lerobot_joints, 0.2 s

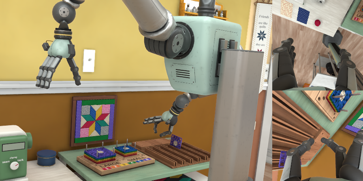R joints -12 63 -18 110 -34 -31 54, 468 -374 139, 50 11 -86, 73 48 49, 18, tips 0 -19 145, 23 102 129, 0 17 146, -23 102 129. L joints 11 124 -7 129 -71 29 -141, 342 444 484, 0 0 -100, 0 -100 0, 126, tips 0 76 145, 23 -74 147, 0 -74 147, -23 -74 147. Torso joints 930. Base. Camera -561 1167 635, 61 -78 -14, -77 -63 8
{"right_j1.pos": -11.6, "right_j2.pos": 63.2, "right_j3.pos": -17.6, "right_j4.pos": 109.8, "right_j5.pos": -33.5, "right_j6.pos": -30.9, "right_j7.pos": 54.4, "right_grip.pos": 14, "right_thumb_x.pos": 0.0, "right_thumb_y.pos": -18.6, "right_thumb_z.pos": 144.6, "right_index_x.pos": 23.0, "right_index_y.pos": 102.4, "right_index_z.pos": 129.4, "right_middle_x.pos": 0.0, "right_middle_y.pos": 16.8, "right_middle_z.pos": 146.4, "right_ring_x.pos": -23.0, "right_ring_y.pos": 102.1, "right_ring_z.pos": 129.4, "left_j1.pos": 11.0, "left_j2.pos": 124.2, "left_j3.pos": -7.2, "left_j4.pos": 129.4, "left_j5.pos": -71.2, "left_j6.pos": 28.9, "left_j7.pos": -141.3, "left_grip.pos": 100, "left_thumb_x.pos": 0.0, "left_thumb_y.pos": 75.7, "left_thumb_z.pos": 144.9, "left_index_x.pos": 23.0, "left_index_y.pos": -74.1, "left_index_z.pos": 146.5, "left_middle_x.pos": 0.0, "left_middle_y.pos": -74.1, "left_middle_z.pos": 146.5, "left_ring_x.pos": -23.0, "left_ring_y.pos": -74.1, "left_ring_z.pos": 146.5, "t1.pos": 930.4, "forward.pos": 0.0, "left.pos": 0.0, "turn_left.pos": 0.0}

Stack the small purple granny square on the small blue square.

{"right_j1.pos": -9.1, "right_j2.pos": 68.6, "right_j3.pos": -17.2, "right_j4.pos": 105.2, "right_j5.pos": -41.4, "right_j6.pos": -22.4, "right_j7.pos": 51.0, "right_grip.pos": 14, "right_thumb_x.pos": 0.0, "right_thumb_y.pos": -19.0, "right_thumb_z.pos": 144.6, "right_index_x.pos": 23.0, "right_index_y.pos": 102.4, "right_index_z.pos": 129.5, "right_middle_x.pos": 0.0, "right_middle_y.pos": 17.5, "right_middle_z.pos": 146.4, "right_ring_x.pos": -23.0, "right_ring_y.pos": 101.8, "right_ring_z.pos": 129.5, "left_j1.pos": 11.1, "left_j2.pos": 124.2, "left_j3.pos": -7.2, "left_j4.pos": 129.4, "left_j5.pos": -71.2, "left_j6.pos": 28.9, "left_j7.pos": -141.3, "left_grip.pos": 100, "left_thumb_x.pos": 0.0, "left_thumb_y.pos": 75.7, "left_thumb_z.pos": 144.9, "left_index_x.pos": 23.0, "left_index_y.pos": -74.1, "left_index_z.pos": 146.5, "left_middle_x.pos": 0.0, "left_middle_y.pos": -74.1, "left_middle_z.pos": 146.5, "left_ring_x.pos": -23.0, "left_ring_y.pos": -74.1, "left_ring_z.pos": 146.5, "t1.pos": 930.4, "forward.pos": -0.1, "left.pos": -0.1, "turn_left.pos": 0.0}
